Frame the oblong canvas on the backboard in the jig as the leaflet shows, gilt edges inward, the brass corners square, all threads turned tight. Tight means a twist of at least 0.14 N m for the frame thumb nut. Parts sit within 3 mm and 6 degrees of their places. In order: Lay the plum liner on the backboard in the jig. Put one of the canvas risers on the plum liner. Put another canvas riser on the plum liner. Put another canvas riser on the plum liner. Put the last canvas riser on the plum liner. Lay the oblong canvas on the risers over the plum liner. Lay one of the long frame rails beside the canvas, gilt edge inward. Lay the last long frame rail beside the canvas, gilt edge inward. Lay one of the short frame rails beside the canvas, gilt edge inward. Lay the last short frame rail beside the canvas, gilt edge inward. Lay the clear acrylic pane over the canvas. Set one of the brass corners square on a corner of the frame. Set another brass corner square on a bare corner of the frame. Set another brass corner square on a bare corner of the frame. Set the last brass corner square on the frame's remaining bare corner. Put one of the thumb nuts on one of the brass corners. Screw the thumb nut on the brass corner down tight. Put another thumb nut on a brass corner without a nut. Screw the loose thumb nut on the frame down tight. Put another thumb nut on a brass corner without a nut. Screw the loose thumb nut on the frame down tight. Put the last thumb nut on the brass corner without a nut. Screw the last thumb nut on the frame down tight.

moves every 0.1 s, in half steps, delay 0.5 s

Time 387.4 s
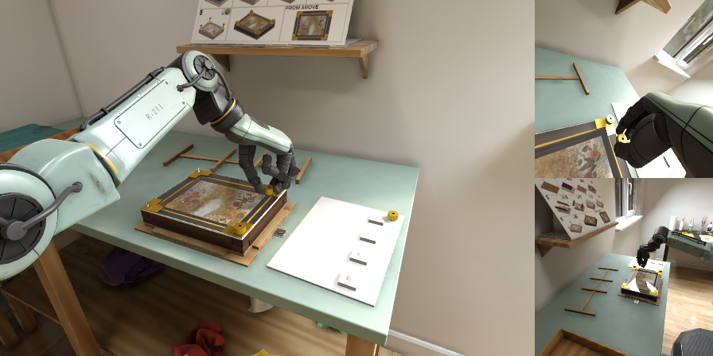C527 R495580399501600501597499523013t519541648i530572649m508574650r487552568e435537308

R394494492
R394498492
R396500493
R416508494
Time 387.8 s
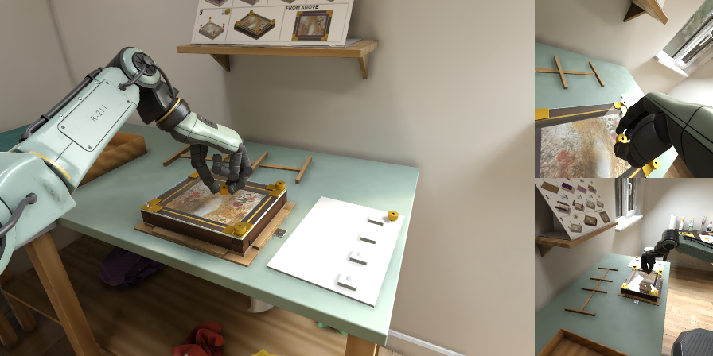C527 R469579397501600500597499523013t519541648i530572649m508574650r487552568e427539301

R442518495
R470516498
R488508501m500495498
hold
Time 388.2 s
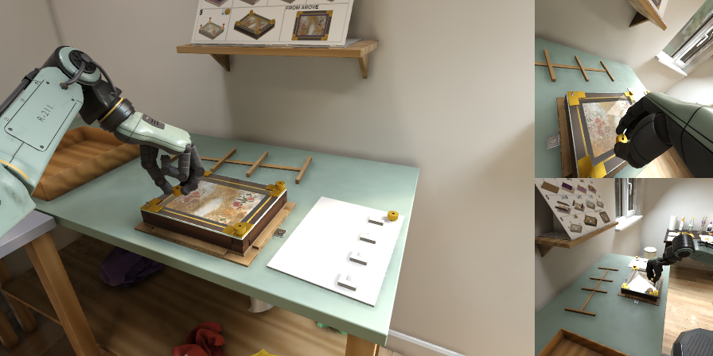C527 R448578395501600500597499523013t519541648i530572649m508574650r487552568e424539300

hold
Rt501506499
Rt501504500i500499500m500497499
Rt501504499
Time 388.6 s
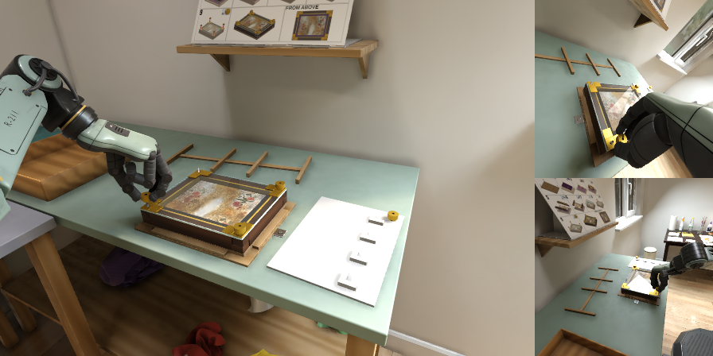C527 R434580394501600500597499523013t519541648i530572649m508574650r487552568e422539300

hold
Rt500505499i500497500m500496499
hold
hold
